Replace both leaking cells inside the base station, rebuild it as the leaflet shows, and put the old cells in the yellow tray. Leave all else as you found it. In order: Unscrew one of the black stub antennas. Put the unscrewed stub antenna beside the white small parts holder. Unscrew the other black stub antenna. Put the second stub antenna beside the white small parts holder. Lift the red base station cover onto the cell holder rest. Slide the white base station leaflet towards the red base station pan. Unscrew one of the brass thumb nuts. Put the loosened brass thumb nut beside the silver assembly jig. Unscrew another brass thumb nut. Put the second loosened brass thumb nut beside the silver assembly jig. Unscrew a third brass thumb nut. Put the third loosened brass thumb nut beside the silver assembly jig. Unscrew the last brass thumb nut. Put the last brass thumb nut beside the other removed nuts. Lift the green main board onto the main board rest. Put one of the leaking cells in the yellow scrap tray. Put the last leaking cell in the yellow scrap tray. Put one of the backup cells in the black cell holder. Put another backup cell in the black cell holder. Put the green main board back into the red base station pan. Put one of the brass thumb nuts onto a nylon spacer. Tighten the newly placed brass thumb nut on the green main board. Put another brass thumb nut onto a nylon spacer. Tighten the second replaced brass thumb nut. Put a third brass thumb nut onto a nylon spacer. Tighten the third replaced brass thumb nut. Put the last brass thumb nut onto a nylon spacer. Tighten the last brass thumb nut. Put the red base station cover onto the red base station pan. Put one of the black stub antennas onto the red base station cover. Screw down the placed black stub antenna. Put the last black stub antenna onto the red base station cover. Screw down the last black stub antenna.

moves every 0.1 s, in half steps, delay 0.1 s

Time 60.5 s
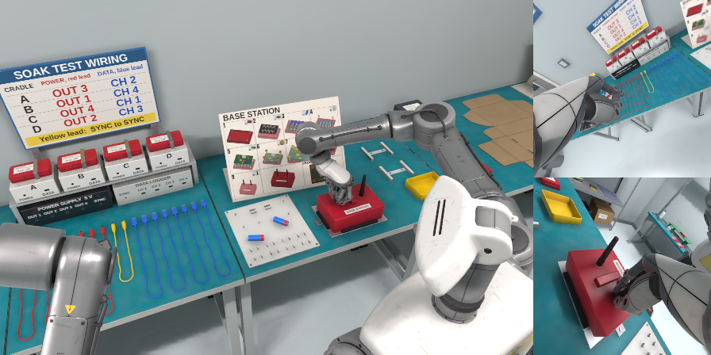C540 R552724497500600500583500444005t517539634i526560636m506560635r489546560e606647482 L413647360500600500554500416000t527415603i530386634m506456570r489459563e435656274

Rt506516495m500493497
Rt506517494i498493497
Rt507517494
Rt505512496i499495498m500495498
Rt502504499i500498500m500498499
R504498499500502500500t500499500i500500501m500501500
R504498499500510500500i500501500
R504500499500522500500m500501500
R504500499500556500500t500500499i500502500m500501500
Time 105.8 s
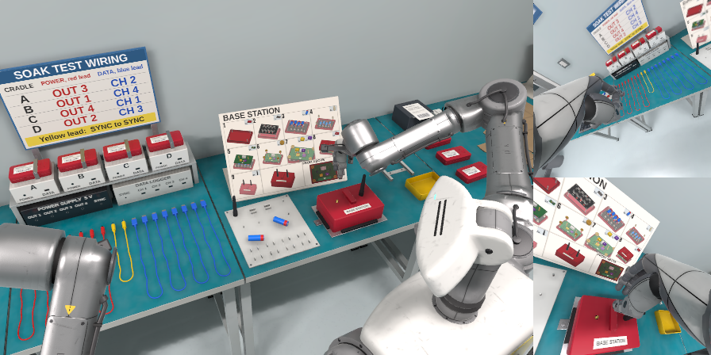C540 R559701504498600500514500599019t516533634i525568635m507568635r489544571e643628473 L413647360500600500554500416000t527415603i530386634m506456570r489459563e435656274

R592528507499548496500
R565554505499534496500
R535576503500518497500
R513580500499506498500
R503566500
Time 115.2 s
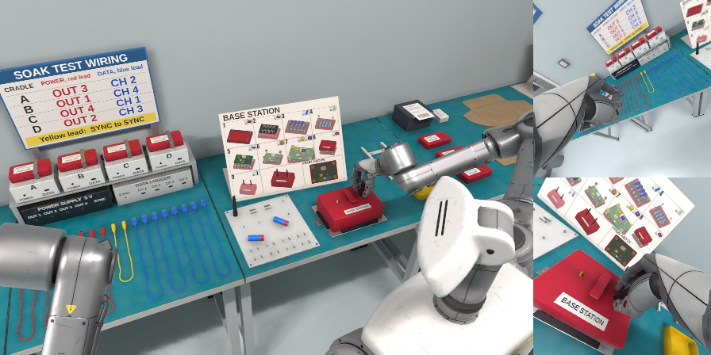C540 R573724505499600500481500598017t516534634i526567635m507567636r489544571e663645469 L413647360500600500554500416000t527415603i530386634m506456570r489459563e435656274

R499500498500604497500e406514548
R500498497500576497500
R502496496500548497500
R503498498499522496500m500501500
hold
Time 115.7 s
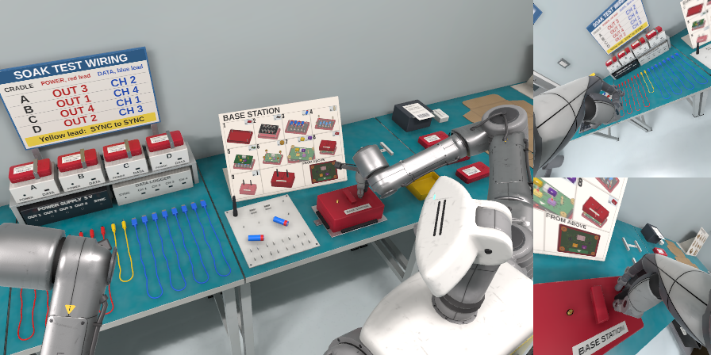C540 R572724505499600500540500592017t516534634i526567635m507567636r489544571e649648477 L413647360500600500554500416000t527415603i530386634m506456570r489459563e435656274

R502500499500500497500
hold
hold
Rt500502500i500498500m500497500
Rt501505500i500495500m500495500
Rm500494500
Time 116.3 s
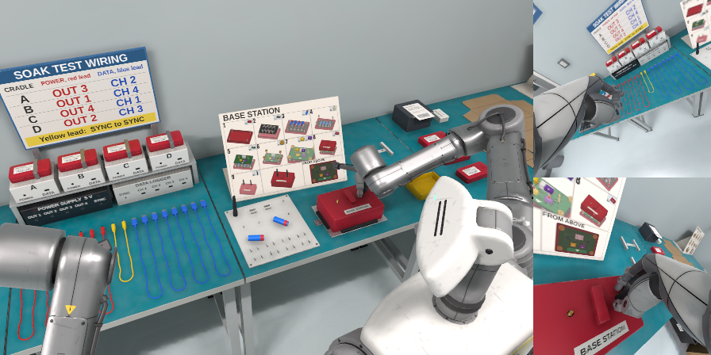C540 R572724505500600500540500592015t516535634i526566635m507566636r489544571e648648477 L413647360500600500554500416000t527415603i530386634m506456570r489459563e435656274

R502498499500498500500t500499500i499495500m500494500
Rt500499500i499495500m500499500
Ri500495500
Ri500495500m500500499
R503498498500496500500t501505499i500498499m500496498
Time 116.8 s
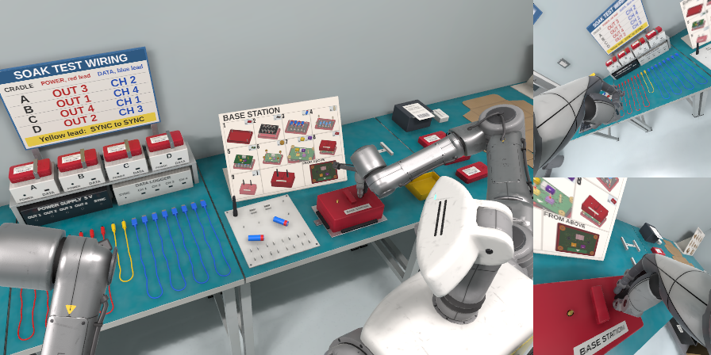C540 R572724505500600500539500592010t516535635i526559636m507563636r489544571e648648477 L413647360500600500554500416000t527415603i530386634m506456570r489459563e435656274

R503498498500488500500t501510497i499497498m500493497r500500498
R503500498498474501500t501508498i499498498m500494498r500500497
R503498500498454501500t501508498i499496499m500494498r500500497e538492483
R503498500501436502500t501509497i499496498m499493497r500500497
R503498500501414502500t501511496i499495498r500500497
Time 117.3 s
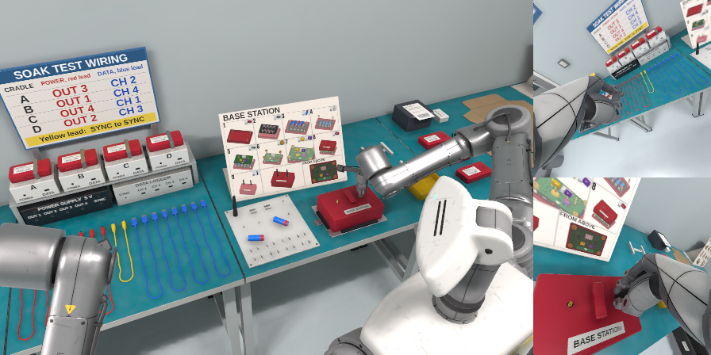C540 R572724505500600499521500598007t516537634i526558635m507562636r489544568e653647475 L413647360500600500554500416000t527415603i530386634m506456570r489459563e435656274

R504498499500396503500t501514496m500493497r500500497
R504498499500386503500t501515495i498495498m500493497r500501497e574480452
R504498499500388503500t501515495m500492497r500501497
R503498500500402503500t501515495r500501497
R504498502500416503500t501515495i499494498e501468489
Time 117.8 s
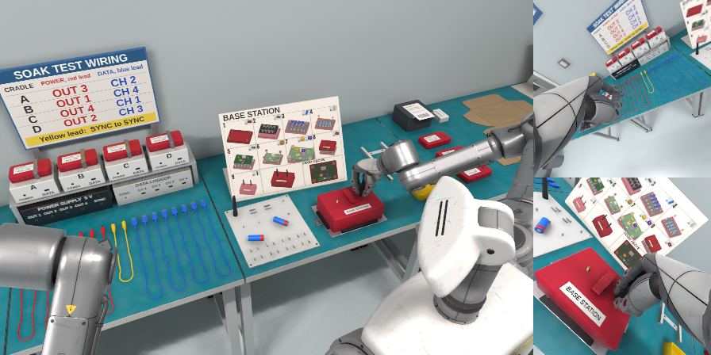C540 R572724504501600500430501572006t516537634i525558635m507561636r489545563e671642464 L413647360500600500554500416000t527415603i530386634m506456570r489459563e435656274

R502498503500424503500t501515495r500501498
R502498503500432503500t501515495
R502498503500438500500t500515495r500501499
R502498503500438500500t500515495e473504518
R501498502500432500500t500515495e478536524
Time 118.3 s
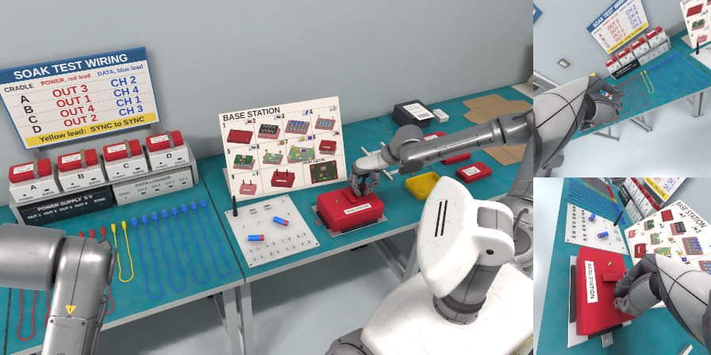C540 R573724505500600500402500522005t516538634i526558635m507561636r489546560e668635464 L413647360500600500554500416000t527415603i530386634m506456570r489459563e435656274

R501500502499416498500t500514495m499492496e470558533
R501498502497400500500t500515495
R500498500497390500500t500514496
R497498500498386501500t500514496m500492496
R497498500497384500500t500514495e400536544
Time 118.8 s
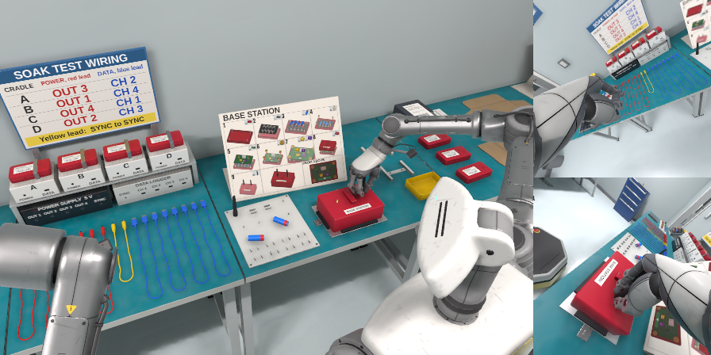C540 R573724505500600501416501446005t517538634i526558635m506560635r489546560e659646472 L413647360500600500554500416000t527415603i530386634m506456570r489459563e435656274

R497498500499384498500t500514495
R497498500499386498500t500514495e393514532
R499498498500386497500t500514495
R498498497500386497500t499514495e414504516
R498498497500390497500t499514495
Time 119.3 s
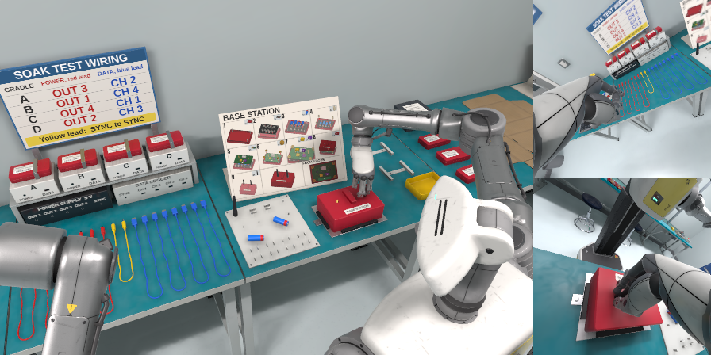C540 R573724505499600500512500401005t516538634i526558635m506560635r489546560e632652481 L413647360500600500554500416000t527415603i530386634m506456570r489459563e435656274

R498498497500410497500t499514496e444488506
R498498497500434497500t499514496e458480502
R498498497500464497500t499514496
Rt499514495
R500498497500498500500t499514495
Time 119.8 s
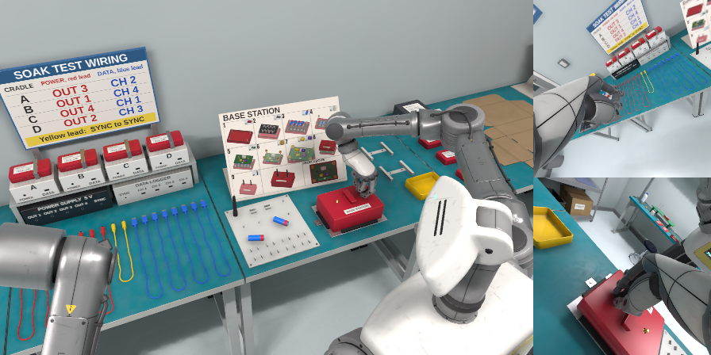C540 R573724505500600500566500425005t516538634i526558635m506560635r489546560e625650482 L413647360500600500554500416000t527415603i530386634m506456570r489459563e435656274

Rt499514495
R502498499t499514495
Rt499514495
Rt499514495
Rt498513495
R502498499t498513495
Rt498513495
Rt498514496
Rt498514496
Rt498512497i498494498m500493497
Rt499505498i499497499m500497498
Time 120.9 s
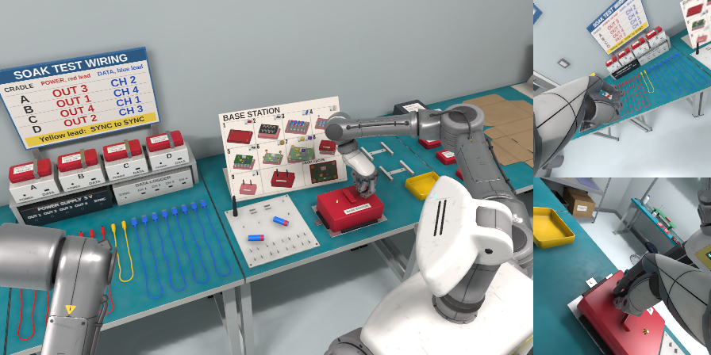C540 R573724505500600500566500425006t516537634i526559635m506561635r489546560e625650482 L413647360500600500554500416000t527415603i530386634m506456570r489459563e435656274

R500500497t500500499i501500500m500500499
R499500496500506500500t500499500i500501500m500501500
R500498497500516500500
R502498499500546500500t500499500i499501500m500501500
R503500498500582500500t500498500i500501500m500502500e528502496
R503500498501604502500t500497499i500503499m500503500
R502498499501612502500e560488489
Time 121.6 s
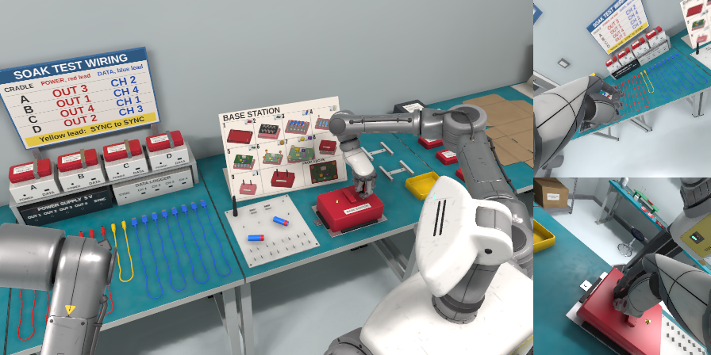C540 R573724505501600500530500405012t516534634i526562636m506564635r489546560e631650481 L413647360500600500554500416000t527415603i530386634m506456570r489459563e435657274

R503496500500614503500
R504496499500612503500i500503500m500502500r500499504
R504498499500612503500t500501501i500503501r500499506e589480471
R504498499500614503500r500499506
R503498500500614503500m500502500r500499505e588466457
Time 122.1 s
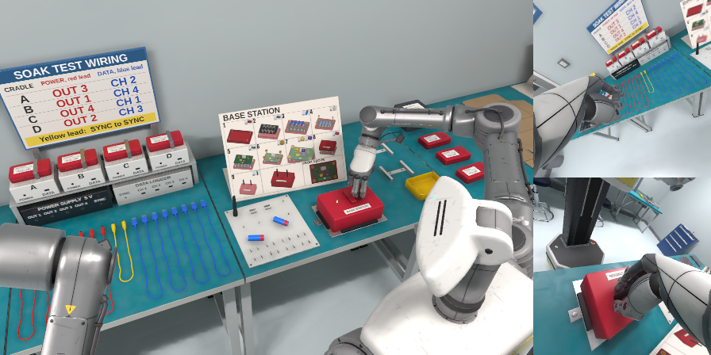C540 R572724505502600500443501418016t516533633i526566635m507566635r489545564e647646477 L413647360500600500554500416000t527415603i530386634m506456570r489459563e435657274

R504500499502612503500r500499503
R503500500502598503500r500499502e558460460
R503500498502578503500m500501501
R502498499502564503500e517460477
R500498497502560503500r500500501
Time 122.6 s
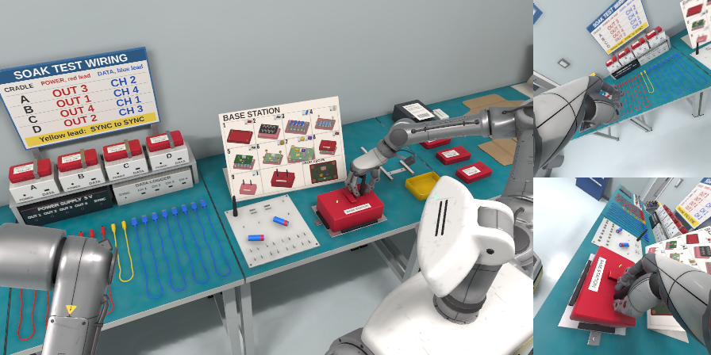C540 R573724505501600499400501500017t516534634i526567636m507568635r489544569e665634466 L413647360500600500554500416000t527415603i530386634m506456570r489459563e435656274

R501498494501558502500m500499500r500500502e519494485
R501498492501556502500e534528489
R502500496503556500500e534548494
R502500499503562500500e523552500
R502500499503582500500
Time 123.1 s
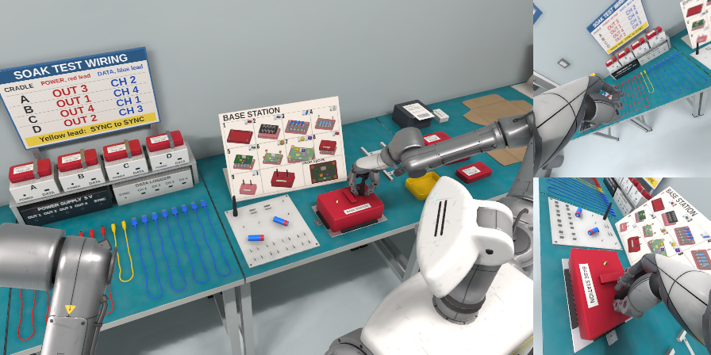C540 R573724505501600499414502550017t516534634i526567636m507567636r489544571e671640463 L413647360500600500554500416000t527415603i530386634m506456570r489459563e435656274

R500498497503602500500
R499496498504612502500
R499498498503612500500
R500498500502612499500
R502498499502606496500
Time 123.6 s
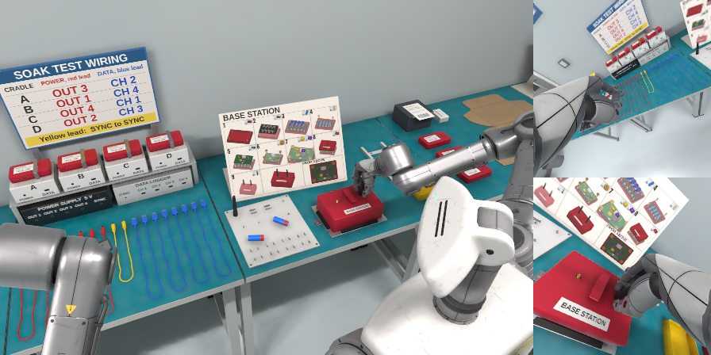C540 R573724505499600499489501599017t516534634i526567636m507567636r489544571e660648472 L413647360500600500554500416000t527415603i530386634m506456570r489459563e435656274

R500498497502580496500e417508536
R500496497502550496500
R502496499500524497500
hold
hold
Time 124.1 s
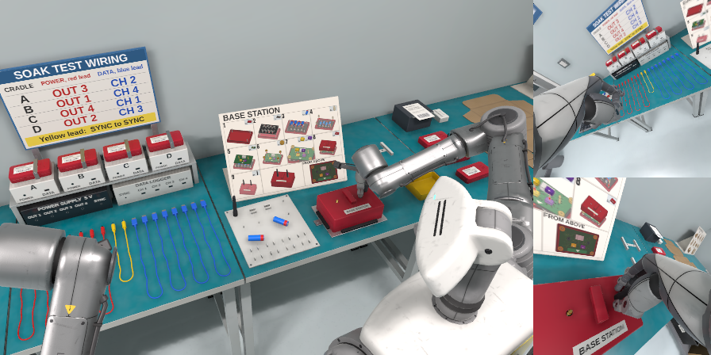C540 R572724505499600500540500592017t516534634i526567636m507567636r489544571e649649477 L413647360500600500554500416000t527415603i530386634m506456570r489459563e435656274

hold
R502500499t500501501i499497500m500497500
Rt501504501i499494500m500494500
R503500498t501505500i500493500
R503500498500498500500t501507499i500493499m500494499
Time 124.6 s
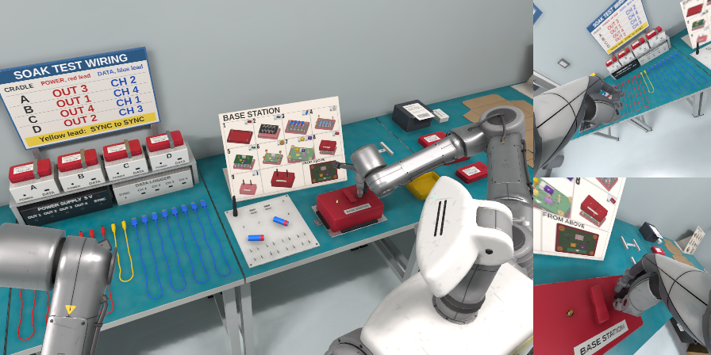C540 R572724505500600500540500592010t516536635i526562636m507563636r489544571e649649477 L413647360500600500554500416000t527415603i530386634m506456570r489459563e435656274

Rt501505499i500497499m500498499
Rt501510497i499496498m500495497r500500499
Rt502516495i498493497m500493496r500500497
R502500499500498500500t502517494i498492497m499491496
R503498500500488500500t502516494r500500497
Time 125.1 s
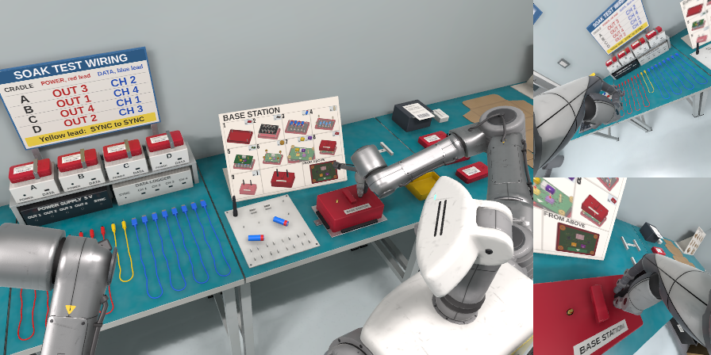C540 R572724505500600500538500592006t517539635i526560636m507562635r489544569e649649477 L413647360500600500554500416000t527415603i530386634m506456570r489459563e435656274

R503498500500474500500t501516494r500500497
R503498500500454500500t501516495i498492497r500500497
R503498500501434502500t501516495m500493497r500500497
R503498500500412503500t501515495r500501497e575488462
R503498500500396503500t501516494r500501497
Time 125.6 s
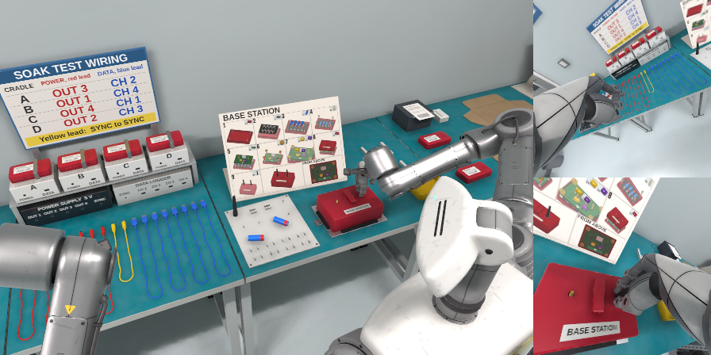C540 R572724505501600500492500600005t517539634i526560635m506561635r489544564e661648471 L413647360500600500554500416000t527415603i530386634m506456570r489459563e435656274

R503498500500388503500t501516495r500501497
R504498499500388503500t501516495r500501498
R503498500500400503500t501516495e526470475
R503500500500416503500t501515495r500501499
R501498502500426503500t501516495
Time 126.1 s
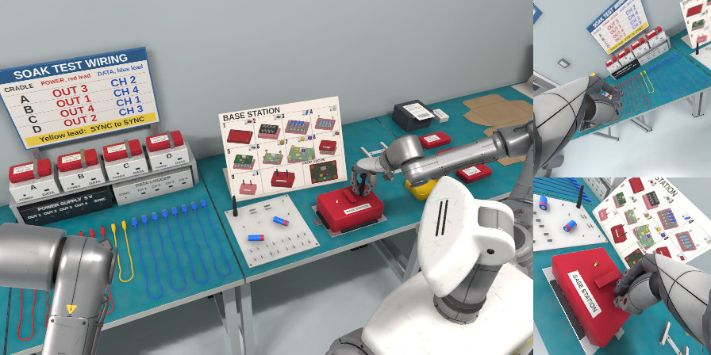C540 R573724504501600499416501554005t517539634i526560635m506561635r489546561e672641463 L413647360500600500554500416000t527415603i530386634m506456570r489459563e435656274

R501500502501432502500t501516494e475464507
R501500502501434502500t501516494
R501498502500436500500t501516494e475502517
R501500502499430498500t500515495e478540524
R500500500499414498500t500515495e469560534
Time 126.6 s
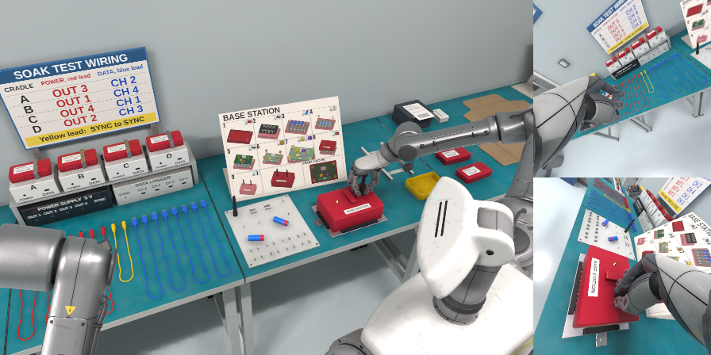C540 R573724505500600501400500504005t517539634i526560635m506561635r489546560e667637465 L413647360500600500554500416000t527415603i530386634m506456570r489459563e435656274

R500498500497398500500t500515495
R499498498496388501500t500515495
R499498498497386500500t500515495e408542548
R499498498497384500500t500515495
R499498498499384498500t500515495e397528537
